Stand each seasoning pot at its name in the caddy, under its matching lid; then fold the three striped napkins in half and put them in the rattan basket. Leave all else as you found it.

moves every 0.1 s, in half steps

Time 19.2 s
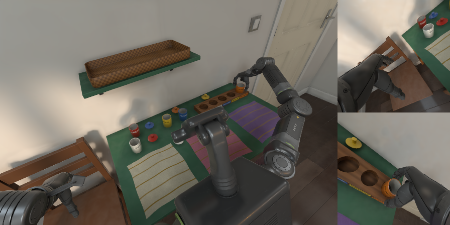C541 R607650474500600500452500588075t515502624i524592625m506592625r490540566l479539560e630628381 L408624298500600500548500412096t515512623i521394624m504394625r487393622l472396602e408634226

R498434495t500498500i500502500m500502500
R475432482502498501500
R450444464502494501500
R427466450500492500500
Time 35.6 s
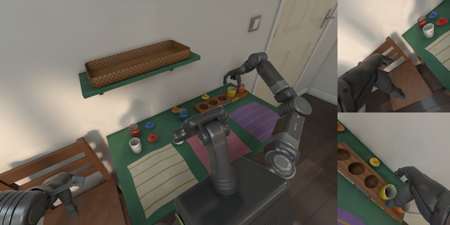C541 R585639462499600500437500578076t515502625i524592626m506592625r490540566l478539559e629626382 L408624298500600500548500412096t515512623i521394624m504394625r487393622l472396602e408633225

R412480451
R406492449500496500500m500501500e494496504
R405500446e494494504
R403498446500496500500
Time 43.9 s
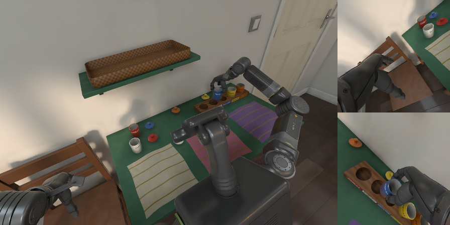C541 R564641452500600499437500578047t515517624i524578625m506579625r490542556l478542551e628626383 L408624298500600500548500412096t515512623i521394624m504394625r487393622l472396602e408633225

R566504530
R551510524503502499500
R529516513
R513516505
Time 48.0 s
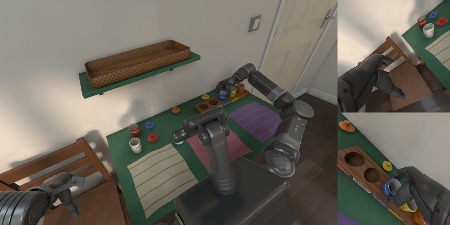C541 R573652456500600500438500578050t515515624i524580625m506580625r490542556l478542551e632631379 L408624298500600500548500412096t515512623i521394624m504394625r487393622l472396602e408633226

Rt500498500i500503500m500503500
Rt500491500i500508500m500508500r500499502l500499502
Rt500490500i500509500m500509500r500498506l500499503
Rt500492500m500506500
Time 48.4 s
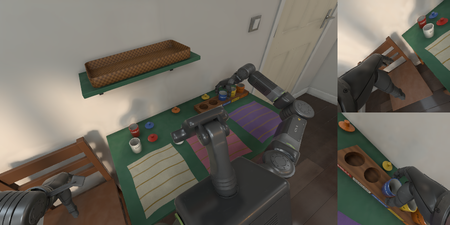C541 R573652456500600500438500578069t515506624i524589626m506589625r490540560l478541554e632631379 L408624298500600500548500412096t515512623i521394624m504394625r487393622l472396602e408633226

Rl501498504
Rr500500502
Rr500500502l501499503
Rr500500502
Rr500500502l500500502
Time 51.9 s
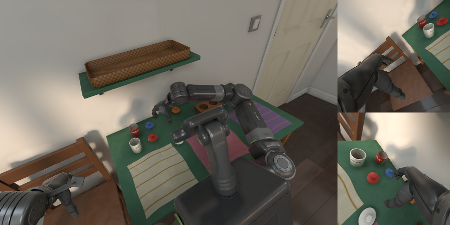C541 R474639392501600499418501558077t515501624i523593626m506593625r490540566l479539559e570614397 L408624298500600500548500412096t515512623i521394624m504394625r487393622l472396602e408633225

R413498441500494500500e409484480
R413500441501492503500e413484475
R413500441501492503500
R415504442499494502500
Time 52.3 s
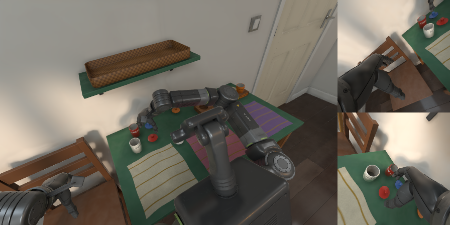C541 R456639380500600499416501554078t515500624i523593626m506593625r490540566l479539559e553611392 L408624298500600500548500412096t515512623i521394624m504394625r487393622l472396602e408633225

R416508444499496502500
R430514454
R444516461502498501500
R461514472e460500476
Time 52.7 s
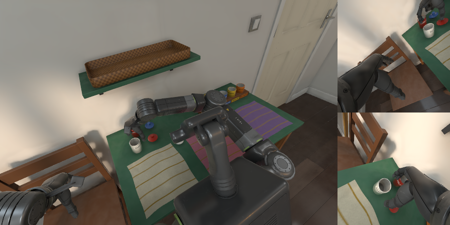C541 R443642372501600499415501552078t515500624i523593626m506593625r490540566l479539559e538611386 L408624298500600500548500412096t515512623i521394624m504394625r487393622l472396602e408633226

R475508482
R488502491
hold
hold
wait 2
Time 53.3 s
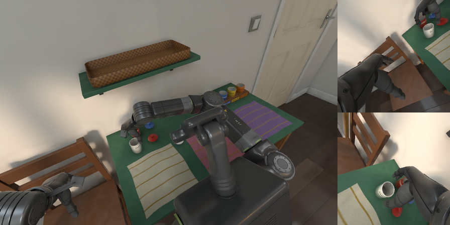C541 R439644370500600500415500552078t515500624i523593626m506593625r490540566l479539559e534611383 L408624298500600500548500412096t515512623i521394624m504394625r487393622l472396602e408633226

hold
R504498500
hold
R504498500
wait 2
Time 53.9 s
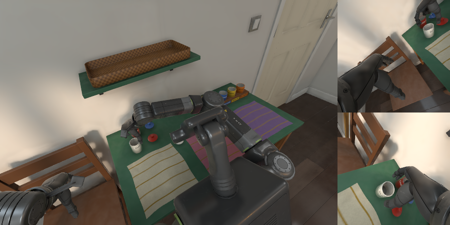C541 R440644370500600500415500552078t515500624i523593626m506593625r490540566l479539559e535611383 L408624298500600500548500412096t515512623i521394624m504394625r487393622l472396602e408633226

R503504499t500501500i500499500
R503512499t500503500i500498500m500498500
R503526499t500504500i500499500
R504532500t500509500i500496500m500495500r500500498l500501499
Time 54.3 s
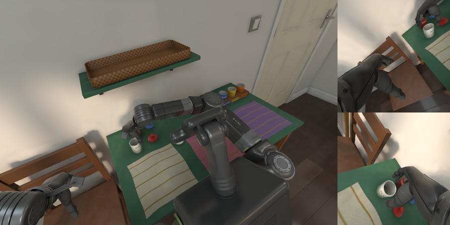C541 R440647370500600500415500552073t515504624i523592625m506591625r490540566l479539559e535612384 L408624298500600500548500412096t515512623i521394624m504394625r487393622l472396602e408633226

R504536500t500501500i501500500m500499500r500500501l500500501
R503532497t500505500i500497500m500497500r500501500l501500500
R503524497t500498500m500499500r500500501l501500501
R503514497499500502500i500498500
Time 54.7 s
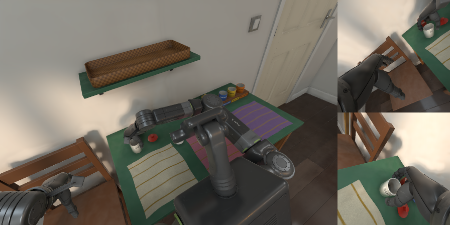C541 R440654370500600500415500552067t515507625i524588625m506588625r490540566l479539559e535616385 L408624298500600500548500412096t515512623i521394624m504394625r487393622l472396602e408633226

R503506499
Rt500499500
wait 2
Rt500504500i500495500m500495500
hold
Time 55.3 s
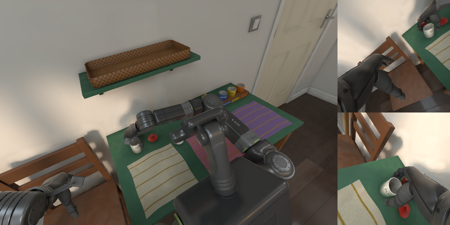C541 R440654369500600499415500552068t515505625i524588625m506588625r490540566l479539560e535617386 L408624298500600500548500412096t515512623i521394624m504394625r487393622l472396602e408633226

Rt500504500i500495500m500495500
Rt500504500i500495500m500495500
Rt500504500i500495500m500495500
Rt500504500i500495500m501500500
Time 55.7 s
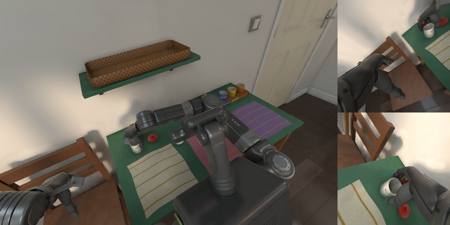C541 R440654370500600499415500552054t515511625i524580626m506581625r490540566l479539560e535617386 L408624298500600500548500412096t515512623i521394624m504394625r487393622l472396602e408633226

Rt500504500i499500500m500501500
Rt500504500i500501500m500502500
Rt500504500
Rt500504500
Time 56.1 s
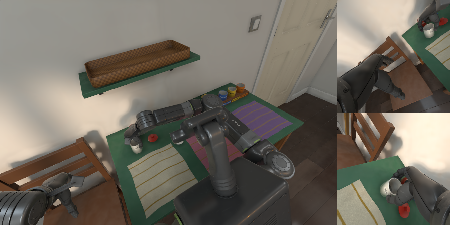C541 R440654369500600499415500552051t515515625i524581626m506582625r490540566l479539560e535617386 L408624298500600500548500412096t515512623i521394624m504394625r487393622l472396602e408633226

Rt500505500i500497500m500497500r500500499l500500499
Rt500511498i499493499m500493499r500500497l500500497
Rt501516497i499490499m500491498
Rt501516497i499491499r500500497l501500497
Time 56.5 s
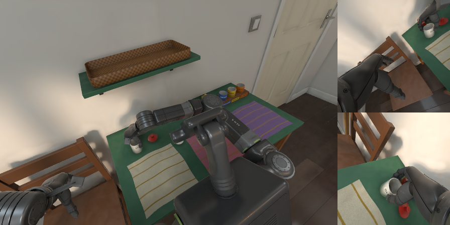C541 R440655369500600499415500552047t515517624i524579625m506580625r490540563l479539557e535617386 L408624298500600500548500412096t515512623i521394624m504394625r487393622l472396602e408633226

Rt501517497i499490499m500491499r500500497
Rr500500497l501501498
Rr500500497l500500498
hold
Rm500492498r500501497l500500498
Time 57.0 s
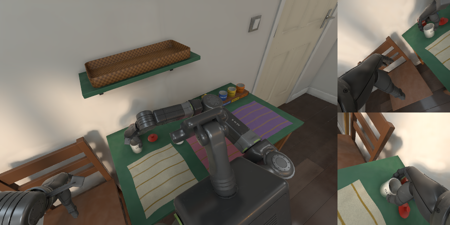C541 R440654369500600499415500552047t515517624i524579625m506580626r490540559l479539554e535617386 L408624298500600500548500412096t515512623i521394624m504394625r487393622l472396602e408633226

R502494501
R502484501
R503470499t502518497r499501499l500501499
R506452500
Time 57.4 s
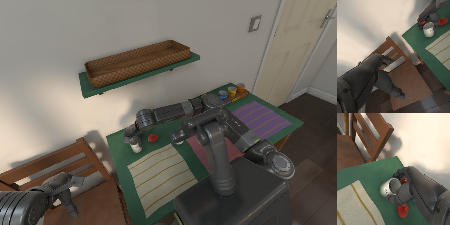C541 R440652370500600499415500552047t515517624i524579625m506579625r490541557l479540552e535616385 L408624298500600500548500412096t515512623i521394624m504394625r487393622l472396602e408633226

R513438505502500501500e505464491
R535442520503504499500r500501499l500501499
R557456535501506498500
R574478548500508500500
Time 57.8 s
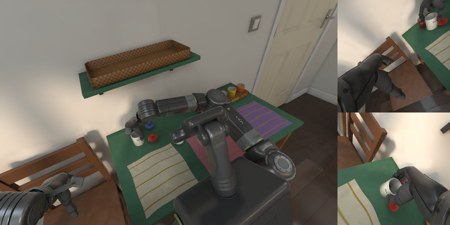C541 R446642373500600501416500554047t515517624i524579625m506579625r490542556l478542551e540610386 L408624298500600500548500412096t515512623i521394624m504394625r487393622l472396602e408633225

R578490554500508500500
R581496552500508500500e575506533
R582498553500508500500e575506529
R581498552500508500500e576508525
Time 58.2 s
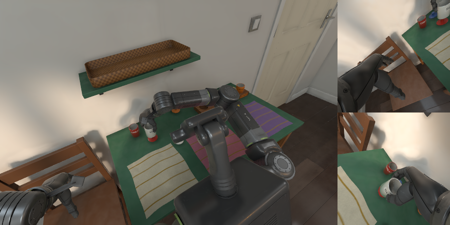C541 R462641384500600501419499559047t515517624i524579625m506579625r490542556l478542551e556611393 L408624298500600500548500412096t515512623i521394624m504394625r487393622l472396602e408633226

R581496552500508500500e574510520
R583496551498510499500e575510516
R583496551498510499500e577512512
R582498553500508500500e576516510
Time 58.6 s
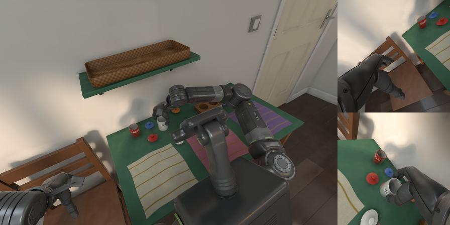C541 R475641393500600500423500563047t515517624i524579625m506579625r490542556l478542551e572613397 L408624298500600500548500412096t515512623i521394624m504394625r487393622l472396602e408633225

R581498552501508498500e575514505
R581498552501508498500e572516502
R581494552500508500500e572514498
R581498552500508500500e571516495
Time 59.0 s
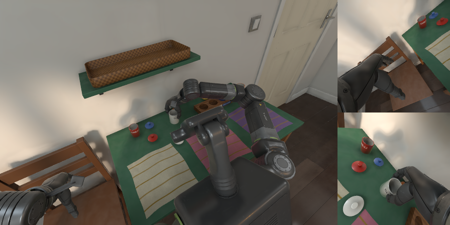C541 R493641406500600500427500568047t515517624i524579625m506579625r490542556l478542551e587616397 L408624298500600500548500412096t515512623i521394624m504394625r487393622l472396602e408633225

R581498552500510500500e567514492
R582498553500510500500e566516489
R581496552500508500500e563512486
R581498552501508498500
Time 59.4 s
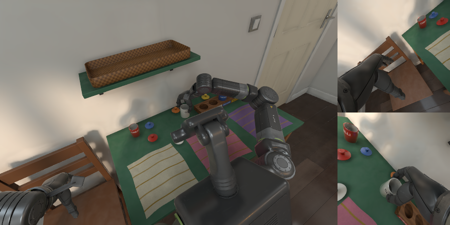C541 R509641416500600500431500572047t515517624i524579625m506579625r490542556l478542551e601619395 L408624298500600500548500412096t515512623i521394624m504394625r487393622l472396602e408634225

R581496552501508498500
R581498551500508500500
R581498552500508500500
R582498553500510500500
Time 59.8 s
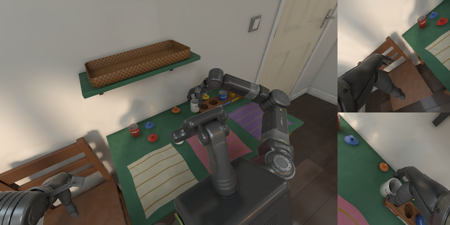C541 R525641427500600500435500576047t515517624i524579625m506579625r490542556l478542551e613623391 L408624298500600500548500412096t515512623i521394624m504394625r487393622l472396602e408633225

R582496553500510500500
R581496552500508500500e540508479
R579498552500508500500e536504479
R579498552501508498500
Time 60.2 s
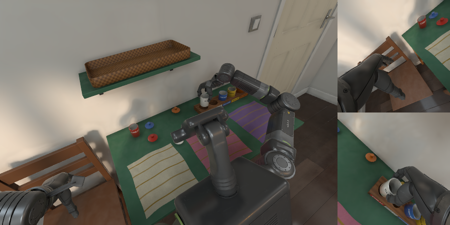C541 R539641437500600500439500580047t515517624i524579625m506579625r490542556l478542551e621625387 L408624298500600500548500412096t515512623i521394624m504394625r487393622l472396602e408633225

R576498548503508499500
R568504541502508501500
R552510531500506500500
R530516518500504500500
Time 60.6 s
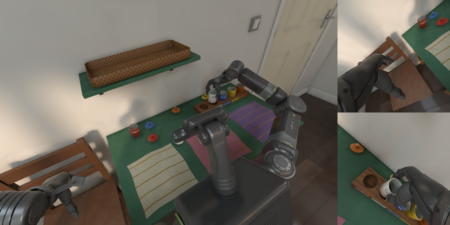C541 R555642446500600500444500583047t515517624i524579625m506579625r490542556l478542551e626627384 L408624298500600500548500412096t515512623i521394624m504394625r487393622l472396602e408633225

R512516509
R504510501
Rt500518497r500501499
hold
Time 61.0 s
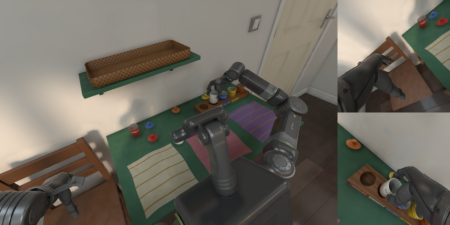C541 R556645448500600500445500583047t515517624i524579625m506579625r490542556l478542551e627628383 L408624298500600500548500412096t515512623i521394624m504394625r487393622l472396602e408633225

hold
hold
R499498497
hold
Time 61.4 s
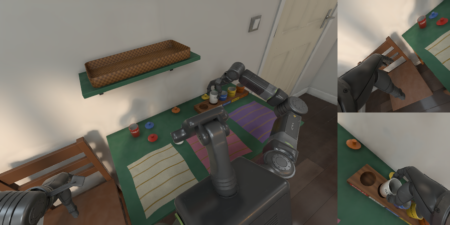C541 R556645448500600500445500583047t514517624i524579625m506579625r490543556l478542551e627628384 L408624298500600500548500412096t515512623i521394624m504394625r487393622l472396602e408633225

R499498497
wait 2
R501496498
Rt502518497
R501498498
R501504496
R501508496
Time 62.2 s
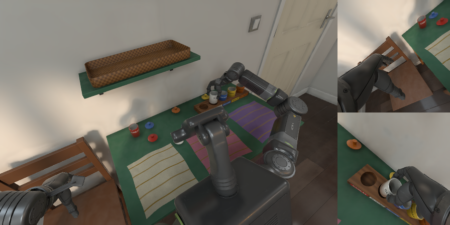C541 R556645448500600500445500583047t515517624i524579625m506579625r490543556l478542551e627628383 L408624298500600500548500412096t515512623i521394624m504394625r487393622l472396602e408633225

R501510498
R501508498
R503510499
R503510499
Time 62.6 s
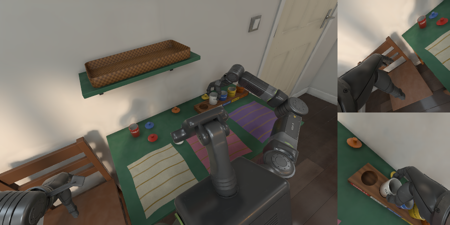C541 R556648447500600500445500583047t515517624i524579625m506579625r490543556l478542551e628629383 L408624298500600500548500412096t515512623i521394624m504394625r487393622l472396602e408633225

R503510499
R501508498
R501508498
R501508498
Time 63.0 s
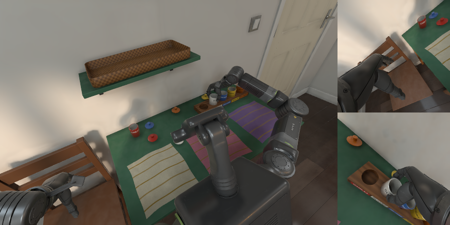C541 R556650447500600500445500583047t515517624i524579625m506579625r490543556l478542551e628630383 L408624298500600500548500412096t515512623i521394624m504394625r487393622l472396602e408633225

R501510498
R501510498
R501510498
R501508498
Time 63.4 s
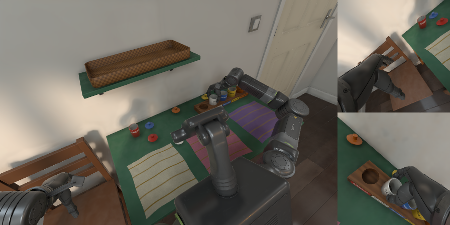C541 R556652447500600501445499583047t515517624i524579625m506579625r490543556l478542551e629630382 L408624298500600500548500412096t515512623i521394624m504394625r487393622l472396602e408633225

R501496498
hold
Rt503518497m499492498
hold
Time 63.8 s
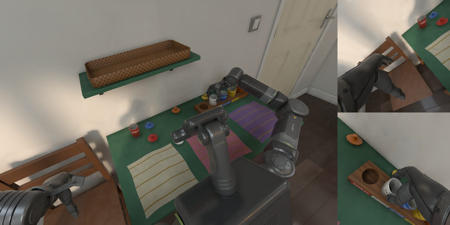C541 R556652447500600500445500583047t515517624i524579625m506579625r490543556l478542551e629630383 L408624298500600500548500412096t515512623i521394624m504394625r487393622l472396602e408633225

hold
hold
Rt501509499i500496500m500496500
Rt499500500i501500500m501500500
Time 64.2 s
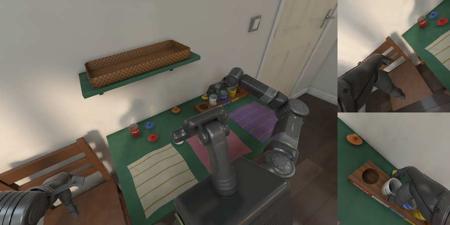C541 R556652447500600500445500583048t516517625i524579626m505579625r490543556l478542551e629630382 L408624298500600500548500412096t515512623i521394624m504394625r487393622l472396602e408633225

Rt500499500i500501500m500501500
Rt500499500i500501500m500501500
Rt500498500i499502500m500502500
Rt500498500i500503500m500503500
Rt500491500i500508500m500508500r500499504l500499503
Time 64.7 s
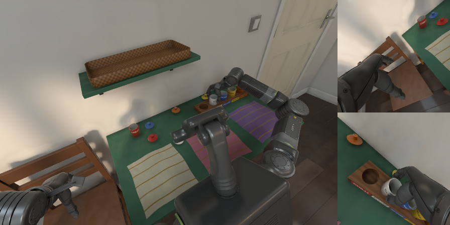C541 R556652447500600500445500583053t516514625i524581626m506582625r490543556l478542551e629630382 L408624298500600500548500412096t515512623i521394624m504394625r487393622l472396602e408633225

Rt500489500i500509500m500509500r500499503
Ri500506500m500506500r500498506l501498506
Rr500499504
Rt499499500r500500504l500500503
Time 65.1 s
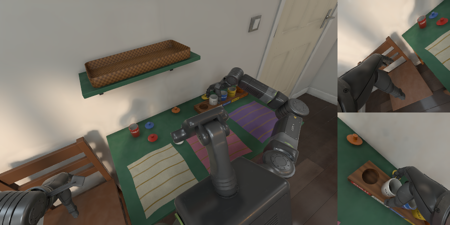C541 R556652447500600500445500583072t516503625i524590626m506591625r490541562l479539557e629630382 L408624298500600500548500412096t515512623i521394624m504394625r487393622l472396602e408633225

Rr500500502l500500502
Rr500500502
Rr500500502
Rr500500502l501500501
hold
R501486498r500499501
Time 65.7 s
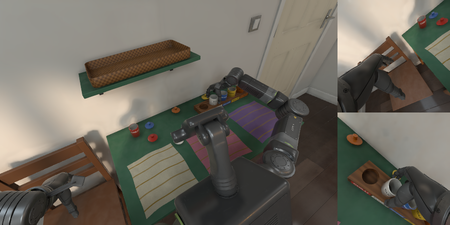C541 R556652447500600500445500583073t515503625i524590626m506591625r490541566l479539559e629630382 L408624298500600500548500412096t515512623i521394624m504394625r487393622l472396602e408633225

R501470498t500499500i500502500m500501500
R497448497
R491436495500498500500t500499500m500502500
R464442482500494500500t500499500
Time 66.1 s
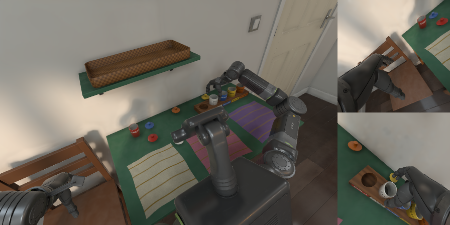C541 R554642447500600500444500583075t515502625i524592626m506592625r490540566l479539559e626628384 L408624298500600500548500412096t515512623i521394624m504394625r487393622l472396602e408633225

R434458470500492500500
R414480461498490499500e456482526
R407492458500490500500e454484525
R407500458500490500500e452488524
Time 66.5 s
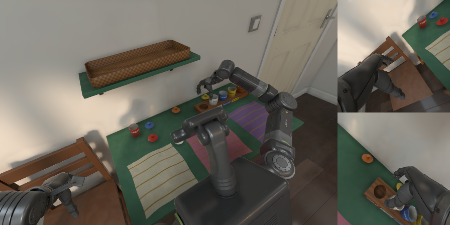C541 R537638439500600500439500579076t515501625i524592626m506593625r490540566l479539559e618624389 L408624298500600500548500412096t515512623i521394624m504394625r487393622l472396602e408634226

R407502458500490500500e448490525
R409502458500490500500
R408500456499488502500
R408500456499488502500
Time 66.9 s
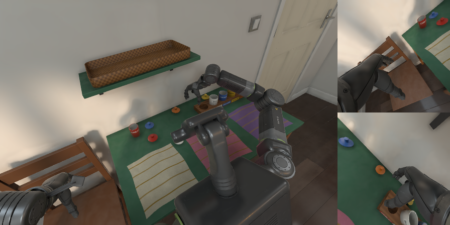C541 R518639431500600500433500574076t515501625i524592626m506593625r490540566l479539559e606622394 L408624298500600500548500412096t515512623i521394624m504394625r487393622l472396602e408633225

R409502458500490500500
R409502458500490500500e430484516
R409502458500490500500t500499500i500501500
R409500458501490503500
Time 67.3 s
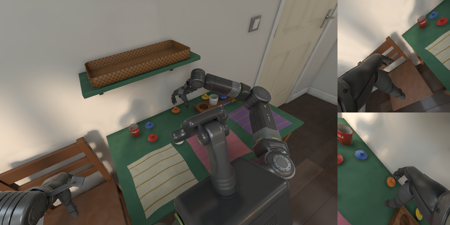C541 R499640423501600500428501569077t515501625i524592626m506593625r490540566l479539559e592619397 L408624298500600500548500412096t515512623i521394624m504394625r487393622l472396602e408633225

R411500459501490503500
R409500458499488502500
R409500458500488500500e416490500
R410502457500490500500e419488494
